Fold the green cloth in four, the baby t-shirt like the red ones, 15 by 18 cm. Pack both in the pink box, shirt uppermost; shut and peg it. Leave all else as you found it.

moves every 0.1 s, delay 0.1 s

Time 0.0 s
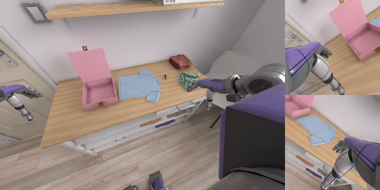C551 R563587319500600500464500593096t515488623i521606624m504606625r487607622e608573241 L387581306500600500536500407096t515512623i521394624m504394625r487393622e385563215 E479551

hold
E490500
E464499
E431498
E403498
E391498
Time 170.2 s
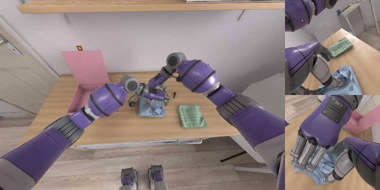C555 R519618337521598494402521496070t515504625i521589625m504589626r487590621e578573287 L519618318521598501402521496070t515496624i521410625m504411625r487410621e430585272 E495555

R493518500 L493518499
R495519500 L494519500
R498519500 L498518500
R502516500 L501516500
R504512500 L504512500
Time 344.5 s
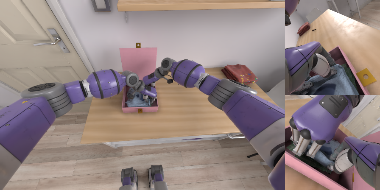C555 R508629355500600505400500495005t515537624i521556626m505557625r487557622e570564297 L509629331500600500400500495005t514462623i521443626m504441625r487443622e427561291 E495555

Rt500487501i500514499m498513500r500511499 Lt501514501i500487499m499489501r501490499
Rt500491501i500508499m499506500 Li500494500
Rt500497500i500501499m500501500 Lt500503500i500499500m500496500
Rt500501500
Lt500499500
Li500501500
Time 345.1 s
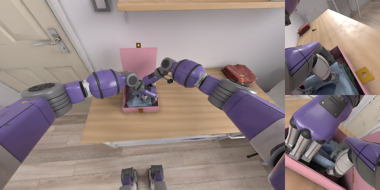C555 R508629355500600505400500495026t515526624i521568625m504568625r487568621e570564297 L509629331500600500400500495027t515474624i521433625m504432625r488433621e427561291 E495555

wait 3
R501499500 L501499500
R501498501 L501498500
R501497501e503495502 L502497500
R501495500 L502495500m500499501
R502492500 L502492500
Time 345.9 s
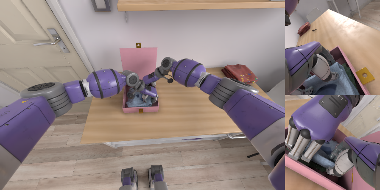C555 R508628355500600505400500495026t515526624i521568625m504568625r487568621e571563298 L509628330500600500400500495027t515474624i521433625m504432625r488433621e427561291 E495555

R502488500 L501488500e497491503
R501485500 L500486500m500501500e496489503
R500483500 L499483501
R500480500 L500480500500500500500
R500480500 L500480500
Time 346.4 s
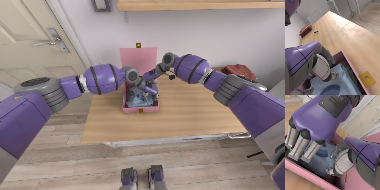C555 R509620355500600505400500495026t515526624i521568625m504568625r487568621e574560298 L510620331500600500400500495027t515474624i521433625m504432626r488433621e425556293 E495555

R500481500 L500481500
R500487500 L500487500
L500494500
R500500500
hold
Rt500498500i500501501m500501500r500502500 Lt500501500i500499500m500499499r500498500
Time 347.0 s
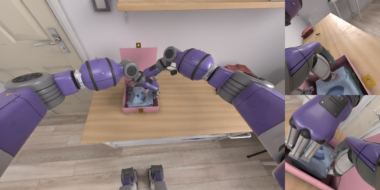C555 R508614355500600505400500495026t515526624i521568625m504568625r487568621e576558299 L510614331500600500400500495027t515474624i521433625m504432626r488433621e424554294 E495555

R505495500500501500500t500493500i500507501m500507500r500507500 L497494500501497500500t500507500i500493500m500494499r500493500
R512489499499502500500i500506500 L493486500502494500500t500508500i500492500m500493500r500492500
R518484498498502500500 L490481501504491500500t500506500
R519484497497502500500 L490480501504490499500
R519486498497502500500 L490481501504490499500e483486497
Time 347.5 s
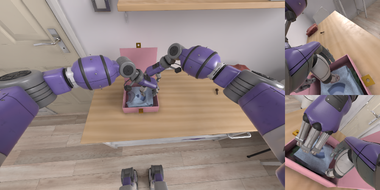C555 R515609354500600503400500498040t515520624i521574625m504575625r487575621e581555297 L506608331500600505401501484041t515481624i521425625m504425625r488424621e418550292 E495555

R519488499497503500500 L490481502504490500500
R518492498498503500500 L490481503504489500500
R518496498499503500500 L489481504504488498500
R517499498499502500500 L489483504503487497500
R518499499500503500500 L488483506504486497500
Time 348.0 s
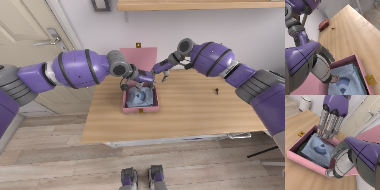C555 R524605353500600500400500503040t515520624i521574625m504575625r487575621e587553294 L501598333501599511407505464042t515482624i521425625m504425625r488424621e410545290 E495555

R519499499500503500500 L488483508504486497500
R519499498500503500500e513495492 L488482509504485497500
R518499497500503500500e513494492 L488482511504484497500
R518499498500504500500 L487483512505484497500
R518500498500504500500 L487484513505484497500
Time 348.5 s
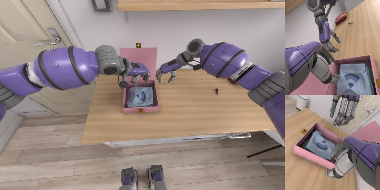C555 R534605352500600500400500509040t515520624i521574625m504575625r487575621e594552290 L494589339502598520421514441042t515482624i521425625m504425625r488424621e404544286 E495555

R518499499500504500500 L487483515505483497500
R518499499500503500500 L488483517505483496500
R518500499500503500500 L488485518505483496500
R518500499500504500500 L488486519505483497500
R516500499499504500500 L489486519505484497500e503499503
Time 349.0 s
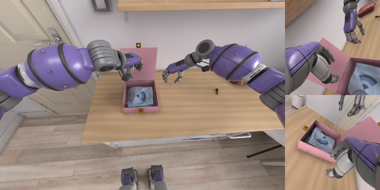C555 R543604352500600501401500515040t515520624i521574625m504575625r487575621e599551285 L488580348501596529443524421042t515482624i521425625m504425625r488424621e404545285 E495555

R515500500499504500500 L490486519505484497500
R514500500500503500500 L490487520504484497500
R515500500500503500500 L490488520504485497500
R514500500500503500500 L491489519504486497500
R513501501500503500500 L492490521504487496500
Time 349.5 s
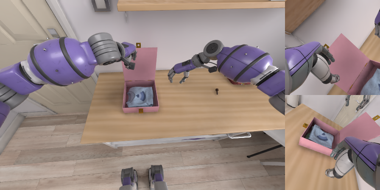C555 R551604352499600500402500521040t515520624i521574625m504575625r487575621e602550282 L482573358498593535469533411042t515482624i521425625m504425625r488424621e407545287 E495555

R512503502 L493491523503488495500
R511504502500502500500 L493492524503488496500
R509504501500502500500 L493491525503488496500e511497508
R509504501500502499500 L494492524503489496500
R509505502500502499500 L494493524503490496500
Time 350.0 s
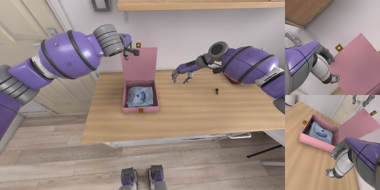C555 R556606352500600500403500525040t515520624i521574625m504575625r487575621e604550281 L479569371498592540491539408042t515482624i521425625m504425625r488424621e412545291 E495555

R508505502500502500500 L494494524503491496500
R507505502 L495494523502491496500
R506504501500501500500 L497496516502494498500
L498498508
hold
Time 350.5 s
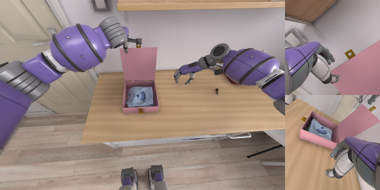C555 R559608353500600500404500527040t515520624i521574625m504575625r487575621e604551280 L477566380497591542504542409042t515482624i521425625m504425625r488424621e417545294 E495555

hold
Lt504503500i500496500m500496500r500496500
Lt516520500i500483500m500485501r500482500
Lt515524500i499489501m500482502
Lt515525498i499492501m500482501r500484500
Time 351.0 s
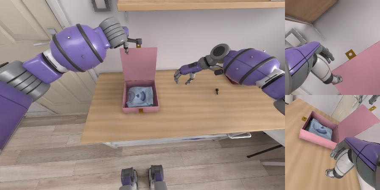C555 R559608353500600500404500527040t515520624i521574625m504575625r487575621e604551280 L476566380497591542504542410071t527498625i521412626m504412627r488410622e417545294 E495555

Lt515521494i500496501m500482499r500490500
Lt516517492i500495500m500487498r500492500
Lt517510492i500493500r500493500
Lt517504492i500493499r500494500
Lt517501493i500494499r500495500
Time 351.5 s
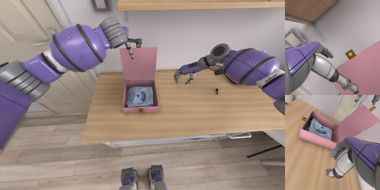C555 R559608353500600500404500527040t515520624i521574625m504575625r487575621e604551280 L476566380497591542504542410096t552521615i520403627m504394625r488396622e417545294 E495555

Lt513500495i501493498
Lt509500496
Lt513498494
L501500498t516497492
L504500488499500499500t515497491
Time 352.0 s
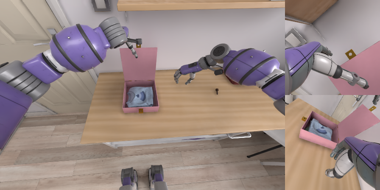C555 R559608353500600500404500527040t515520624i521574625m504575625r487575621e604551280 L477566380497591542504542410096t574519605i521397625m504394625r488393622e417545294 E495555

L506501478t515496489e495500497
L507502472498499500500t515497488
L507503471497500500500t512497490
L508504472497500500500t510496491
L508505475497500500500t512494487
